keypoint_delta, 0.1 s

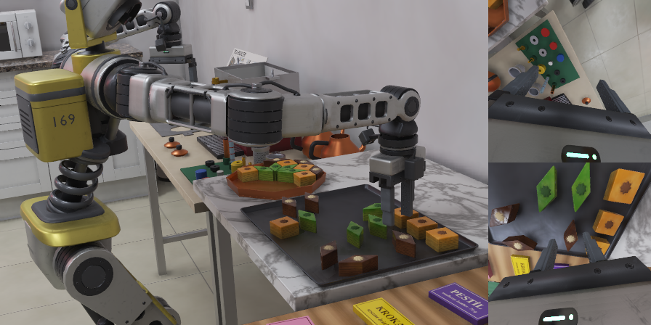R 254 455 1111, 0 100 0, 73 0 68, 49. L -217 307 1780, 0 100 0, -92 0 40, 110. Base. Camera 528, -2 29 96, 100 7 0

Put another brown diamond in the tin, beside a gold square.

R503503495500500499501500499 L500500500 B500500500
